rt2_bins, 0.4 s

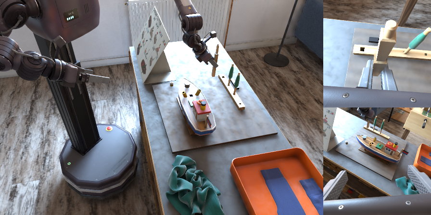R 407 -178 402, 34 79 -52, 94 -21 28, 110. L 561 436 166, 43 48 -76, 75 -66 0, 13. Base. Camera 1008 -626 945, -43 58 -69, 81 59 -1

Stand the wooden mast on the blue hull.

0 128 128 128 128 128 128 0 117 54 147 128 128 128 255 128 128 128
